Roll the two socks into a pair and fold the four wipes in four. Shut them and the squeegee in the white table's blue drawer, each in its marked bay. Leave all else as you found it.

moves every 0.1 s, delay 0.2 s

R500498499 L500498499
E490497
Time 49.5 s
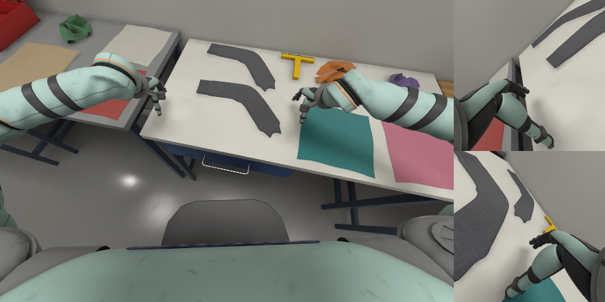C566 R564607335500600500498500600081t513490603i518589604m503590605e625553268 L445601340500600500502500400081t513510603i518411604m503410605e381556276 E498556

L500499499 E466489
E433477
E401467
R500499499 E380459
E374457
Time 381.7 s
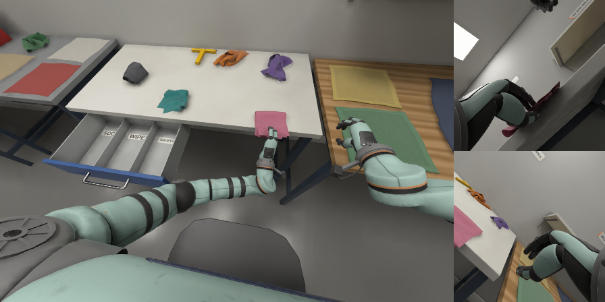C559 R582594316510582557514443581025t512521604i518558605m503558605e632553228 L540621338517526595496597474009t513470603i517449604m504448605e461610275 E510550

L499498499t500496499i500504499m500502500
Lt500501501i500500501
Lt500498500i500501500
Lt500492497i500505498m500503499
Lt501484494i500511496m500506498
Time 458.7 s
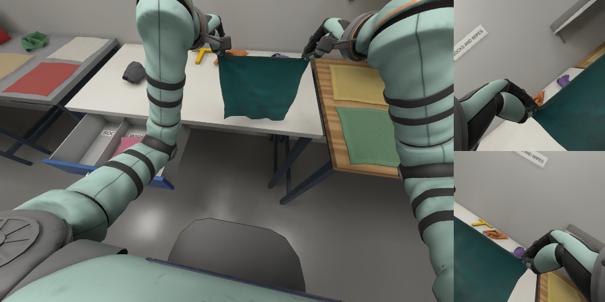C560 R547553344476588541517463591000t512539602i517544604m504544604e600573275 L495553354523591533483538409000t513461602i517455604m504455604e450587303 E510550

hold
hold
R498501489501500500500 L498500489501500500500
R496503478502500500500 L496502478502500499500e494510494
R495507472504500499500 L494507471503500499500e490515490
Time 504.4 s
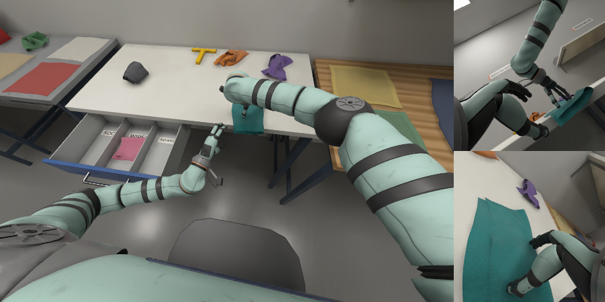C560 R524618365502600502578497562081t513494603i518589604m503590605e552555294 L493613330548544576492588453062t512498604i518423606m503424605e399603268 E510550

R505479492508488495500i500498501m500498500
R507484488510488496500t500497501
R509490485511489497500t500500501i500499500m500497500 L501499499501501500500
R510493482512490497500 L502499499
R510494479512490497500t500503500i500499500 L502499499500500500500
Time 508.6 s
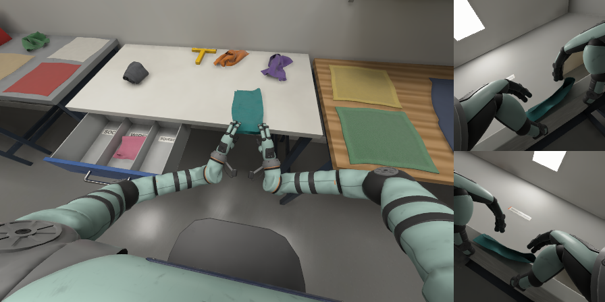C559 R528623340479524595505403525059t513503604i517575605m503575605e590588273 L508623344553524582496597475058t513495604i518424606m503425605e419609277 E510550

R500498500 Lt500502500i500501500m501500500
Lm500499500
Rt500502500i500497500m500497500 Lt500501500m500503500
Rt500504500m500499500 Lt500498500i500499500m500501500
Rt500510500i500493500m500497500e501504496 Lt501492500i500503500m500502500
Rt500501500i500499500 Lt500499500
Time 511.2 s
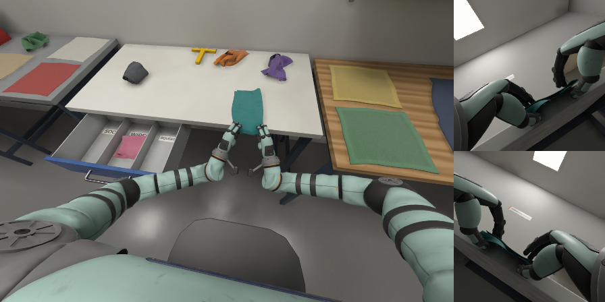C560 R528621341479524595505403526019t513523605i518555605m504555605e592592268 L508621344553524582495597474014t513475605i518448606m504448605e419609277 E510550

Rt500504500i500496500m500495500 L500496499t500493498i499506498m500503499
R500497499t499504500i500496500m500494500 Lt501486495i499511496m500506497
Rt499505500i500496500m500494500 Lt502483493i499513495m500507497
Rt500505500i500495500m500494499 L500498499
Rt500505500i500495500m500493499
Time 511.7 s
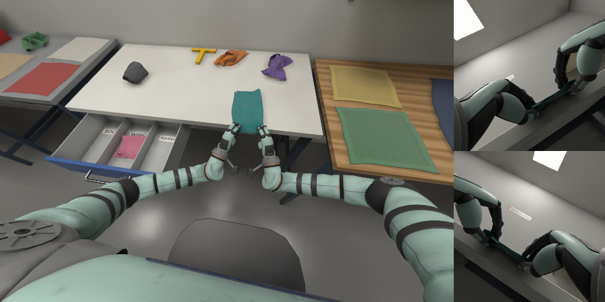C560 R528620340479524595505403526007t513529605i518549605m504547606e592592268 L508620344552524582495597474000t513467604i517455605m504453605e419609277 E510550

Rt500506500i500495500m500493499
Rt500507499i500494499m500497498
Rt500503499i500494499m500498498
Rt501508498i499496499m500494497
Rt501515495i499493497m501491497 Lt502484494
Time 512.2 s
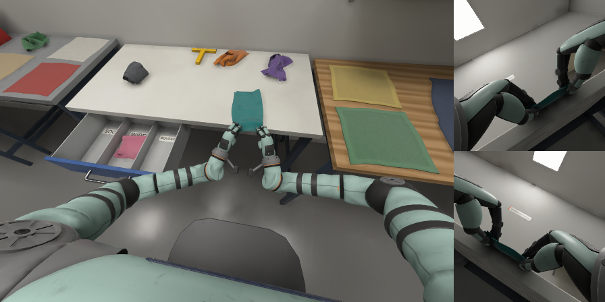C560 R528620340479524595505403526001t512531606i518544606m503545608e593592268 L508620344553524582495597474000t513467604i518456605m504454605e419609277 E510550

Rt502522492i498489495m501489495
Rt503524490i498487494 Li499511495
Rm500488494 Lm500506498
Li499512495
R500499499
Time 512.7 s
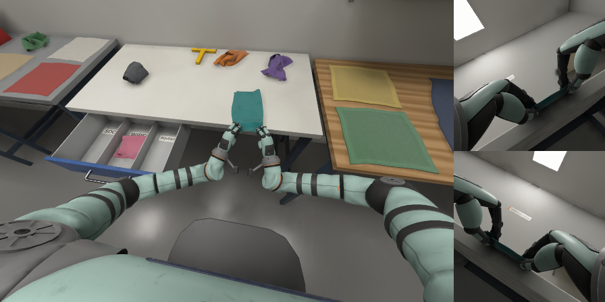C560 R528620341479524595505403526000t512532606i516544606m503545608e593592268 L508620344553524582495597474000t513467604i518455605m504454605e419609277 E510550

Lm500506497
hold
R501498500499500500500 L500498500
R501493502496500501500 L500492502496500501500
R502487505492500502500 L500486504491500501500
R502479507487500502500 L501479506487500502500t502484493
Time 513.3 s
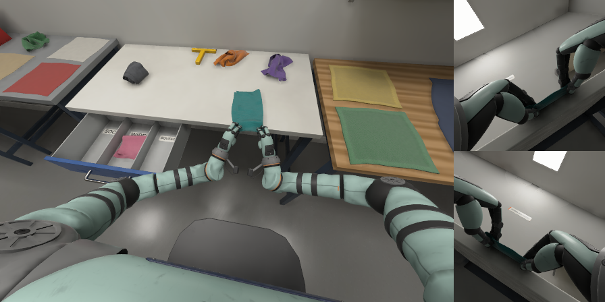C560 R528620341479525595505404526000t510532605i514544605m500545607e593592268 L509620345552524582495597474000t513467604i518456605m503454605e419609277 E510550

R502473508484500502500m503491495 L501473507485500503500e491490510
R502469508484500503500t504522491 L501469507484500503500e492487514
R502468509484500503500 L502467508484500502500e495485517
R503466509484500503500 L502466508484500502500e498481522
R503464509484500503500 L502465509483500503500e500477526
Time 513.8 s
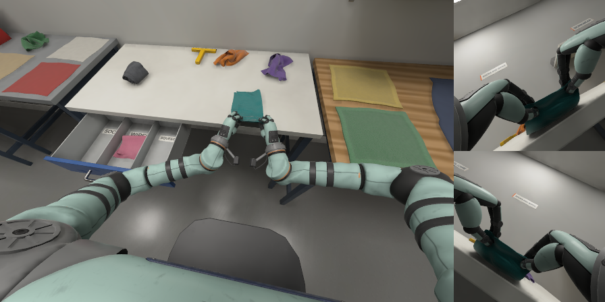C560 R528609344477546586509413549000t511533605i514544606m502542606e600580271 L509609348551546573491587452000t513466604i518455605m503457604e414604281 E510550

R503463508484500502500 L502463509483500503500e503474528
R503461508483500502500 L502462507483500503500e505471528
R502460506483501503500 L502461505483500503500e507469527
R501459503484501503500 L501459503484500503500e508468525
R500454499487500502500 L500454499486501502500e509468523
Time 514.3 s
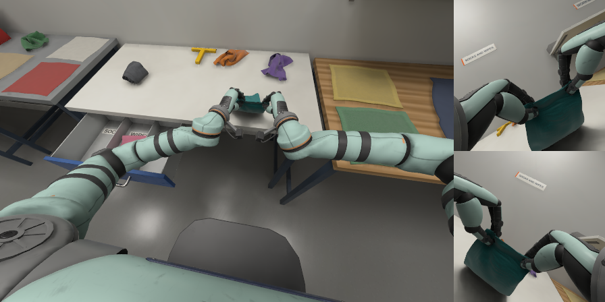C560 R530591349474569568513433573000t511534605i514544606m502542606e606560275 L510590352548568555487568427000t513466604i518455605m503457604e415591294 E510550

R500450495489500502500 L499450495489501502500e509468522
R499450492490500502500 L499450492491500502500e510468520
R498456489492500501500 L498456489491500501500e510470516
R497472484494500501500 L497472484493500501500e505480508
R497489478 L496488478e500493502
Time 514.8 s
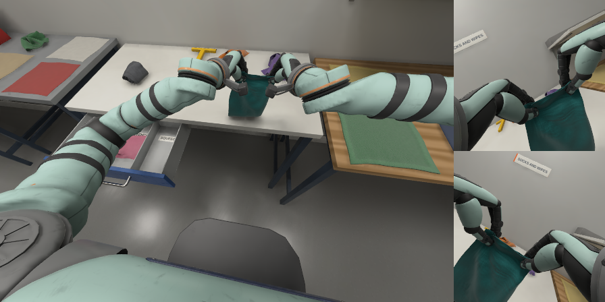C560 R530566348471582550516453587000t511533605i514544606m502542606e607537276 L510566351545581537484548414000t513466604i518455605m503457604e420574307 E510550

R496498473 L496498473500500500500
R495506473501500499500 L496506473502500500500
R497517484503500499500 L497517483503500500500
R499525495 L499525494502500499500
R500524502501500500500 L500523501
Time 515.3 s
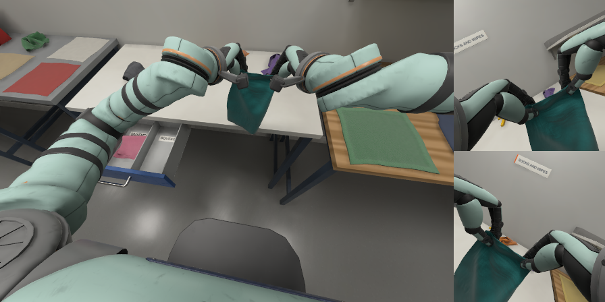C560 R528561336470583546516456589000t511533605i514544606m502542606e608531274 L508561340544583534484544412000t513466604i518455605m503457604e420571308 E510550

R501518507500500500500 L501517507
R504510518498500500500e499504502 L503510519498500501500
R505504529496500501500e496498504 L505505529496500501500
R506504533496500501500e494499505 L505504533496500501500
R506507532496500500500 L505507532496500500500
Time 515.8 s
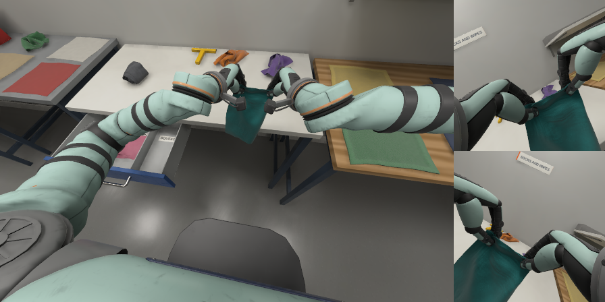C560 R528572340470583547516456588000t511533605i514544606m502542606e608538275 L509572343544583534484544412000t513466604i518455605m503457604e418577305 E510550

R505512529496500500500 L505512529496500500500
R505518526496500501500 L504518526496500501500
R505520525497500501500 L503520525497500501500
R504520524498500501500 L504520525497500500500
R504520523 L504519524e509500502
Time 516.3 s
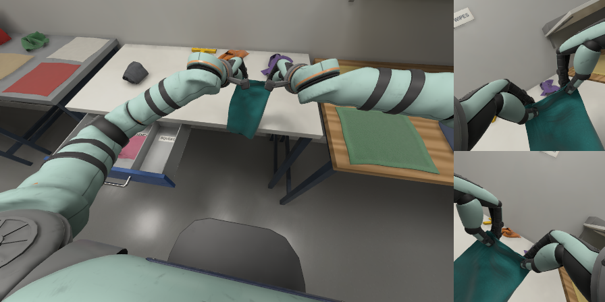C560 R531578356469586540516464592000t511533605i514544606m502542606e604541279 L512579360543586527483537408000t513466604i518455605m503457604e422575307 E510550

R505519523 L503518523e509500503
R504516523500500500500 L503516523e511501503
R504514523 L503514523e513500503
R504511522 L503511522e514498503
R504508520 L503508520e514497504
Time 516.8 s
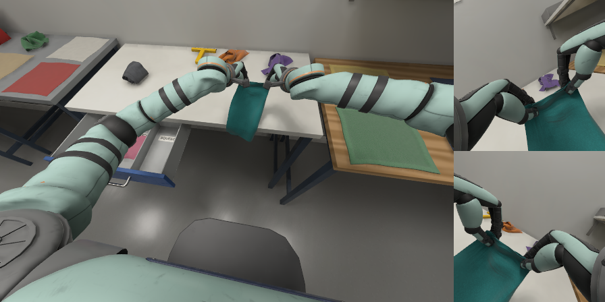C560 R533590370468587538516466593000t511533605i514544606m502542606e599547283 L514590373542587524483534407000t513466604i518455605m503457604e426576307 E510550

R503505515 L503504516e512496504
R502502510 L501501510
L500499504
R500498500
hold
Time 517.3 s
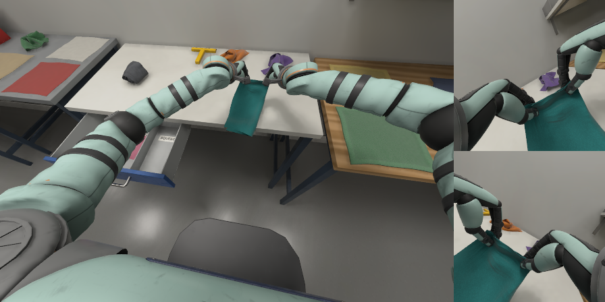C560 R535595380468587538516466593000t511533605i514544606m502542606e593550286 L516595383543587524483534407000t513466604i518455605m503457604e432574309 E510550

hold
hold
R496499503 L495498501
R491499508 L490498504
R489499510 L487499505
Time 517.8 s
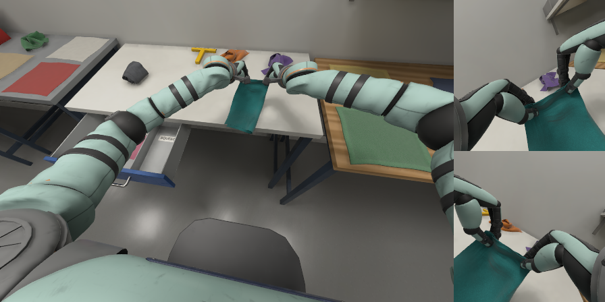C560 R535595381468587538517466593000t511533605i514544606m502542606e593550286 L516595384543587524483534408000t513466604i518455605m503457604e432574309 E510550

R489498509e482498508 L487499504
R493498504
R499498500 L498497499
hold
hold
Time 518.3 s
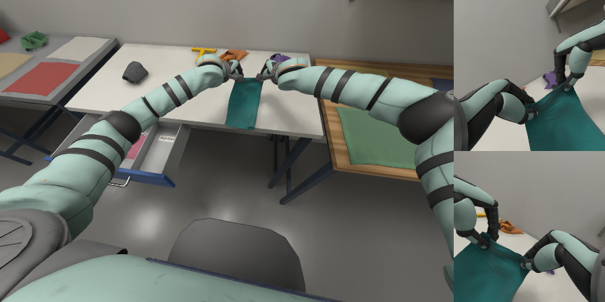C560 R531595385468587538516466593000t511533605i514544606m502542606e586549289 L511595386543587524483534407000t513466604i518455605m503457604e429574309 E510550

hold
R498499493502500499500 L497499494502500500500
R496499486504500499500 L495499488504500499500
R494499480505500499500 L493499482506500499500
R493500477507500499500 L492499478507500499500
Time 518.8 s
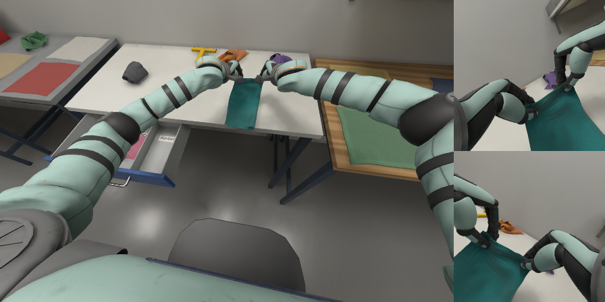C560 R530595383469587539516464592000t511533605i514544606m502542606e587550289 L511595384543587526483536408000t513466604i518455606m503457604e428574308 E510550

R492502475509500498500 L492501478509500499500
R492504475511500498500e508520492 L492503479510500498500
R493506476511500498500 L493506479511500498500
R493509476512500498500 L493509479512500498500
R493511476513500498500 L493511479512500498500
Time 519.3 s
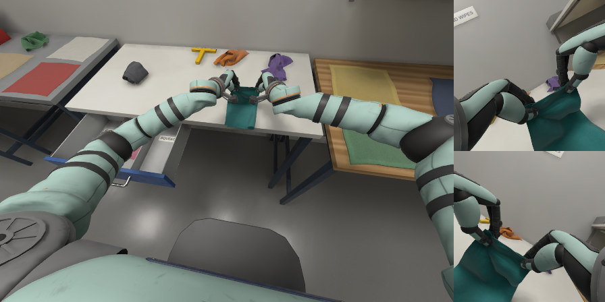C560 R526597372472580553515449585000t511533605i514544606m502542606e593559285 L506596374545580540485551415000t513466604i518455606m503457604e420584301 E510550

R493512477513500498500 L494511480512501497500e492524476
R493512478513500498500 L494512480513501497500e494524473
R493513478514500498500 L494513480514500498500e498527469
R494515478514500498500 L494514480514500498500e502529466
R495516478514500498500 L495515480514500497500e506529463
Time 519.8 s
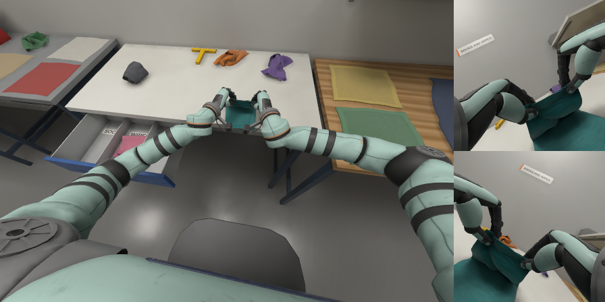C560 R522603361475566571512430570000t511533605i514544606m502542606e594574279 L503603364549566557487570430000t513466604i518455606m503457604e415599287 E510550

R496516479514500498500 L496515481514500497500
R497515481513500498500 L497514482514500498500
R498512485510500498500e495514493 L498512485511499498500
R499508489507500499500e496508496 L498508489508500499500
R499504494504500500500 L499504494
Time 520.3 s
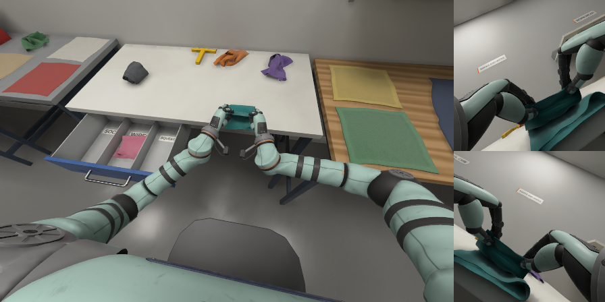C560 R520611350478548585509414551000t511533605i514544606m502542606e592588271 L501611355551548571491586449000t513466604i518455606m503457604e419614266 E510550

hold
hold
hold
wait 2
L500497500
hold
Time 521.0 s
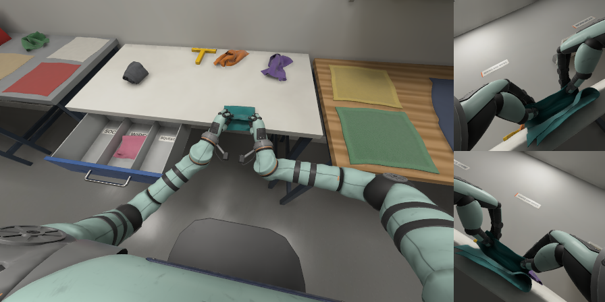C560 R519613349478544587509412546000t511533605i514544606m502542606e591591270 L500613353552544574492588454000t513466604i518455606m503457604e422618260 E510550

L499498499
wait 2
L500498499
Le488492515
L501498499e476481530
Le475475536
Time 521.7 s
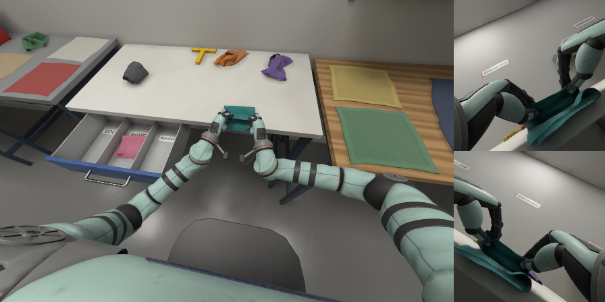C560 R519613349478544587509412546000t511533605i514544606m502542606e591591270 L500613353552544574492588454000t513466604i518455606m503457604e422617260 E510550

Le478472536
Le483470536
Le488468536
L500498499e492467535
L499498499e497477524
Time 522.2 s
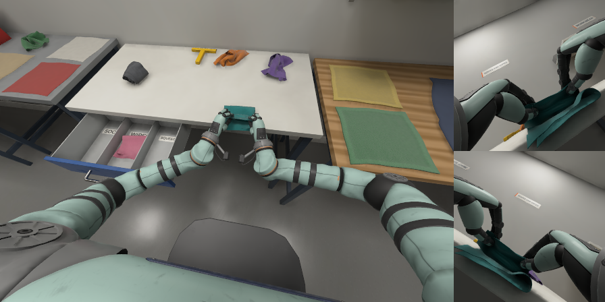C560 R519613349478544587509412546000t511533605i514544606m502542606e591591270 L501613353552543574492588454000t513466604i518455606m503457604e410604278 E510550

Le500490510
hold
hold
hold
R499500497501500499500 L499500498501500500500
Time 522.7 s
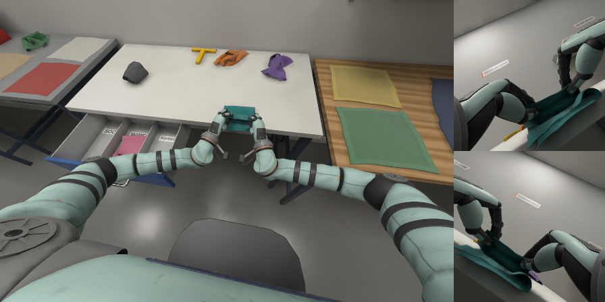C560 R519613349478544587509412546000t511533605i514544606m502542606e591591270 L500613353552543574492588454000t513466604i518455606m503457604e408595287 E510550

R498501495 L497501496
R497502493502500500500 L496502494502500500500
R496503491503500500500 L496503492502500500500
R497503490503500499500 L497503490503500499500
R498502490503500499500 L498501490504500499500
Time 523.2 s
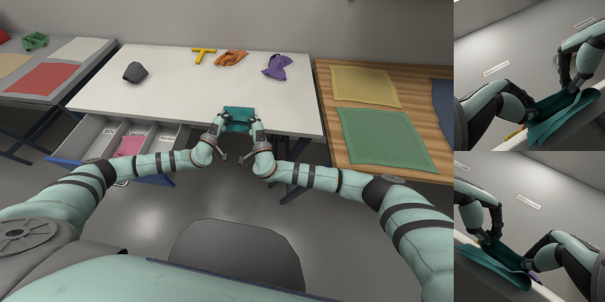C560 R518614347478542588508411545000t511533605i514544606m502542606e590592269 L499614352552542574492589455000t513466604i518455606m503457604e407595286 E510550

R499501492503500500500 L499501492
R500500494502500500500 L499500494502500500500
R500499496
hold
L500498499
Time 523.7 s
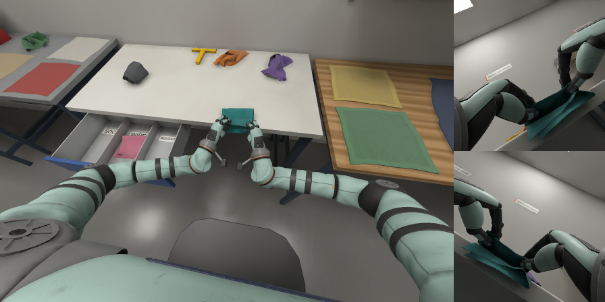C560 R517615343478538590507409540000t511533605i514544606m502542606e589595267 L498615348552538576493591459000t513466604i518455606m503457604e406597283 E510550

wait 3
Lt502485494
R500498500t503517494i503489496m502494497 L500497500t501489496i499509496m500501499
R500497500499500500500t502504498i503498498m501502498 L500497500499500500500t500498499i499501499m500497501
R501496500t501502499i502499499 L500497500498500500500t500503501i500497500m500495502
R501496499499500500500t500495499i500506499m500508499 L500496499t500509501i500492500m500491501
R500496499498500501500t500498500i500502500m500504500 L501496499499500500500t500506501i500495500m500496501
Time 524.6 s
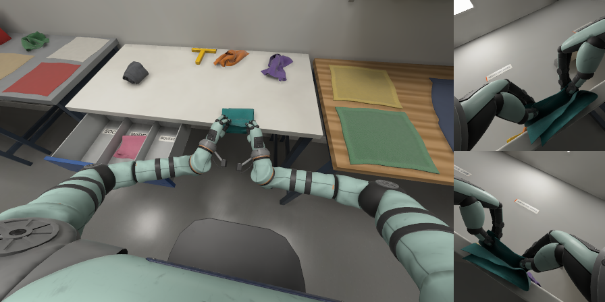C560 R517615343478539590507409541000t513533605i517545606m503543606e590595267 L498615348552538576493591459000t513466604i518455605m503456604e406597283 E510550

Rt500492499i500507500m500508500 L501497500t500507500i500494500m500495500
R500498500t500494500i500506500 L500497500499500500500t500503500
Li500498500
hold
hold
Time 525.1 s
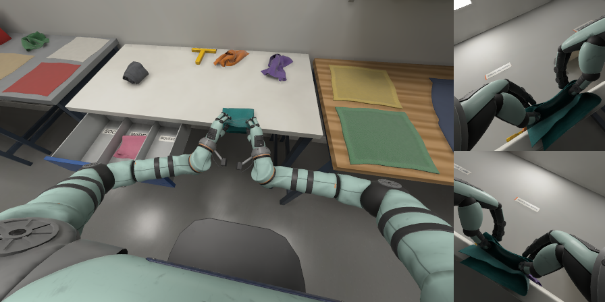C560 R517614343478540589508410543012t513527604i517551605m503552605e590594267 L498614348552540575493590457014t512474604i518447605m503448605e406597284 E510550

hold
hold
hold
L501499499
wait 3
R505498498499500500500t500499500m500501500 L496498499499500501500t500501500i500499500m500499500
R509497497497500500500t500498500i500501500m500502500e510493500 L491498500498500501500t500502500i500498500m500498500
R513496496496500501500e513491500 L487496501497500501500
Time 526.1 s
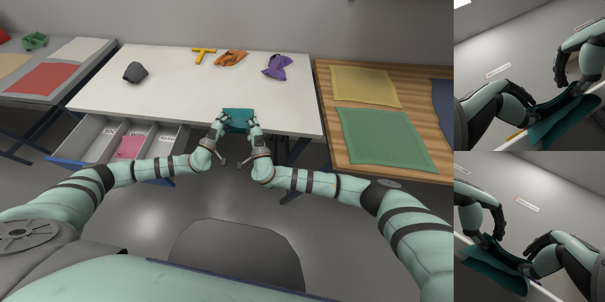C560 R517614343478540589508410543016t513525604i517554605m503554605e590594267 L498614348552540575493590457016t512475604i518447605m503447605e406597284 E510550

R514495495496500501500t500497500i500503500m500503500 L486495500496500501500t500503500i500498500m500498500
R513494495496501500500 L486494499495498502500t500503500i500498500m500497500e488489500
R512493494495503499500t500497500i500503500m500502500 L488492497496496502500i500498500e490491500
R510490491495505498500t500497500i500503500m500503500 L489490493497495503500t500503500i500497500m500496500
R508489489496505497500 L490489491497495504500m500498500
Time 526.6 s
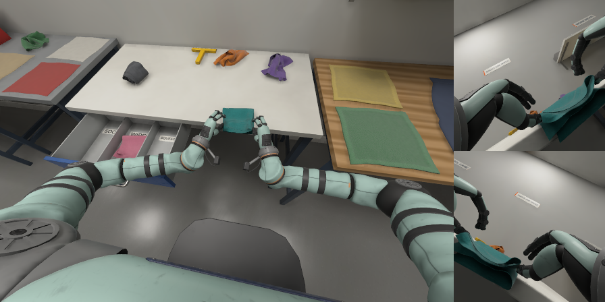C560 R523613341478546586509413549022t513522604i517556605m503557605e597590266 L491613349550547573491586451021t512478604i518444605m503444605e399592283 E510550

R505490490497504498500t500497500i500503500m500503500 L493490492497496503500t500503500i500497500m500497500
R503492492498503499500 L496492493498497502500
hold
hold
R500498499
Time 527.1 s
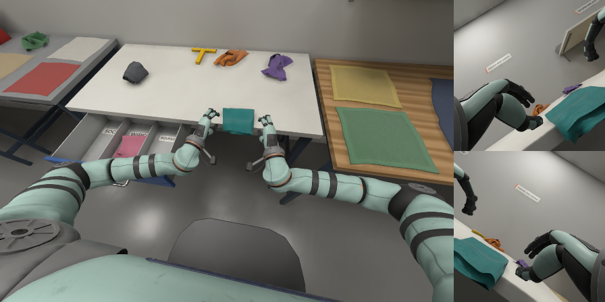C560 R528609337486553583510417555029t513519604i517560605m503560605e600590263 L487609345542554573490583445029t512481604i518440605m503440605e395590282 E510550

hold
hold
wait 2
R502498498499501499500 L500498494501500501500t501502500i500498500m500499500
R504498496498502499500 L501498489501499501500m500498500
R507497493497502499500 L502499485502498501500t500504500i500496500m500496500
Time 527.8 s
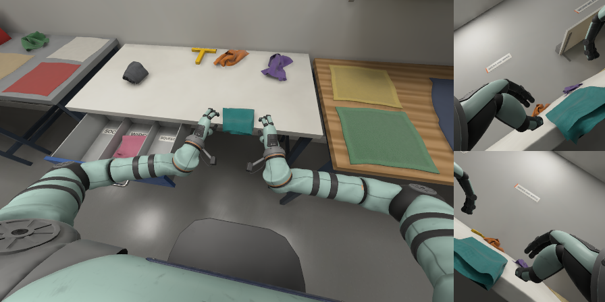C560 R528608336487554583510417555030t513518604i518561605m503561605e600590263 L486609345541554574490583445030t512482604i518440605m503439605e395590281 E510550

R510496492496502499500 L503500483503497501500t500502500i500498500m500498500
R513495492495502499500 L505502483503497501500t500505500i500495500m500495500
R514494492496503499500e510493496 L506502485503497501500t500502500i500498500m500498500e507510496
R515493492496503498500 L506503487503497501500t500507500i500494500m500494500
R516493492496503498500 L507503488503497501500t500502500i500498500m500499500
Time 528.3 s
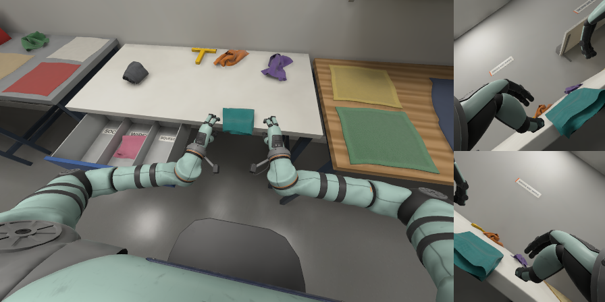C560 R532608333491560580510421560030t513518604i518561605m503561605e604589260 L487609338537551577491585448038t513485604i518435605m503435605e396595277 E510550

R518492492496503499500 L508503490503497501500t500507500i500494500m501494500
R519491492495503499500 L509504491503497501500t500502500i500498500m501498500
R519491492495503498500 L510505493503497502500t500507500i500494500m500493500
R520491492495503498500e515485493 L511506495503497502500t500502500i500498500m500498500
R524488491494503498500e518480492 L513508497505496501500t500506500i500495500m500495500
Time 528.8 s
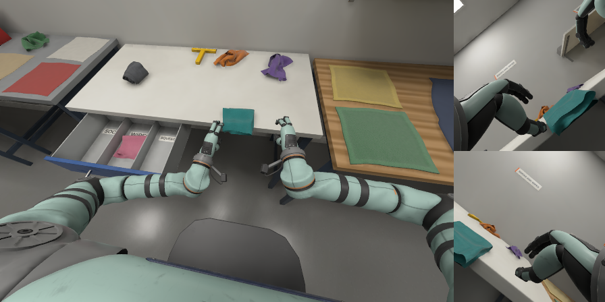C560 R542604329497566575512426566030t513518604i518561605m503561605e611585256 L491612332532548582492588452051t512492605i518429605m504429605e402601275 E510550

R528484490492504497500e519477489 L516511498508495500500t500503500i500497500m500498500
R530482490491504497500e520474488 L518515499510495501500t500505500i500496500m500496500
R531480490492504497500e520470487 L518516500509495501500i500497500m500497500
R528483492492504497500e516471489 L516513503509495501500t500503500i500497500m500497500
R523485494492504497500 L512509505508495501500t500501500i500499500
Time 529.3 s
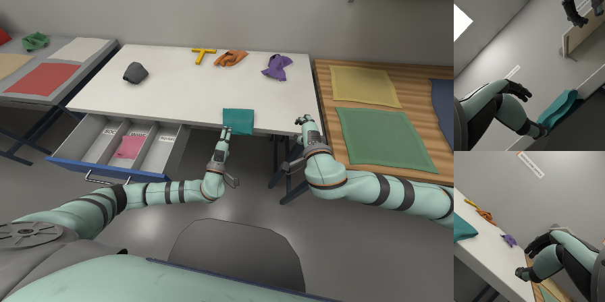C559 R556598324504576565513435575030t513518604i518561605m503561605e621574250 L499618331523538590494593463062t512498605i518423606m504424605e414610273 E510550

R517488496494502498500 L508506509505497500500
R512490497496501499500 L506502515t500499500i500501500m500501500
R509493498497501500500 L505500521t501495500i500502500m500502500
R507494498498500501500 L505499524500500500500t501499500i500501500m500501500
R504496499498500500500 L504499521t500495500i500503500m500502500
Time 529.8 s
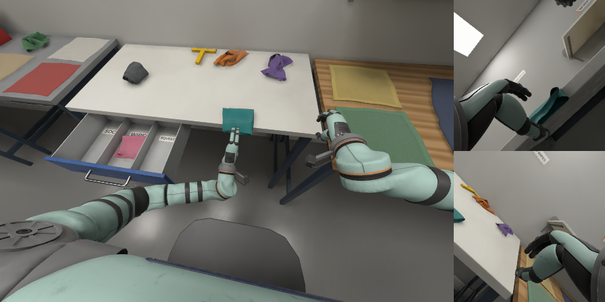C560 R568591321510583555515444582030t513518604i518561605m503561605e627561245 L505623336517527595495596474066t512500605i518422606m504421605e426613273 E510550

R502498499 L502499515t500501500i499500500m500500499e507494511
L500498508i500499500m500500499
R499498499 Li500499500m500499500
L499498499501500500500
hold
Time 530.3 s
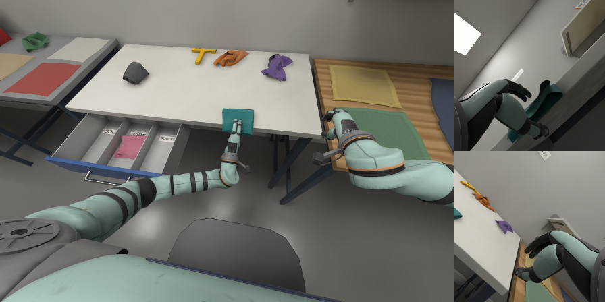C560 R570591320510585552515447583030t513518604i518561605m503561605e628557243 L507623346517526595495596474062t513498605i518423606m504423605e430611278 E510550

hold
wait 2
R498498499
L498499499
R498498499
hold
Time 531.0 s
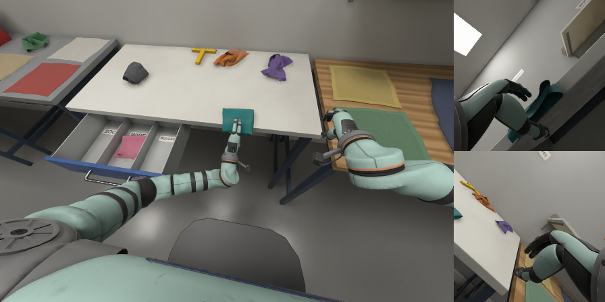C560 R570590320510585552515447583030t513518604i518561605m503561605e628557243 L507623346517526595495597475063t513498605i518423606m504422605e431611279 E510550

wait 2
Lt500499500m500501500
Lt500493500i500504500m500503500
Lt500496500m500504500
L499498499t500498500i500501500m500501500
Lt500492500i500505500m500504500
L499498499t500499500i500501500m500501500
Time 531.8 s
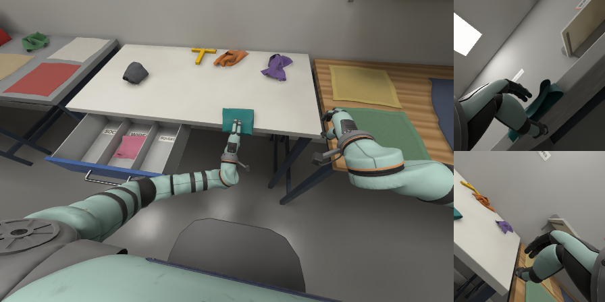C560 R570590320510585552515447583030t513518604i518561605m503561605e628558243 L507623346517526595495597475057t513494605i518426606m504424605e430611278 E510550

Lt500493500i500504500m500503500
L500498499t500501500i500499500m500501500
Lt500496500i500503500m500502500
L499497498t500500499i500501500m500502500
Lt500498500m500501500
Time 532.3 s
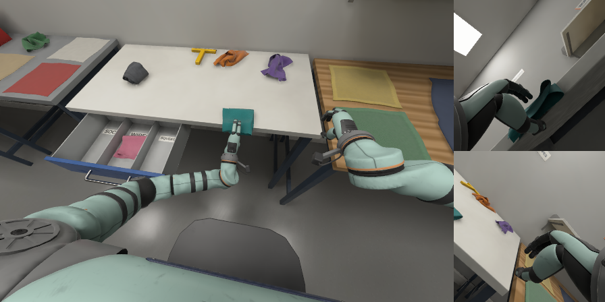C560 R570590320510585552515447583030t513518604i518561605m503561605e628558243 L507623346517526595495597475048t513489605i518429606m504427605e430611278 E510550

Lt500490499i500506500m500504500
Lt500499500i500504500m500505500
Li500503500m500505500
L499498499t500497500i500503500m500502500
L499497499t500499500m500502500
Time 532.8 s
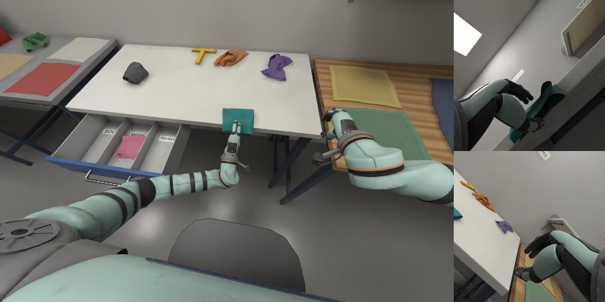C560 R570590320510585552515447583030t513518604i518561605m503561605e628558243 L507623346517526595495597475038t513483604i518434606m504432605e430611278 E510550

Lt500498500i500503500
L499498499t501491498i500508498m500505499
Lt500498500i500504500m500505500
L499498499t500498500i500503500m500501500
Lt500495499i500505499m500502499
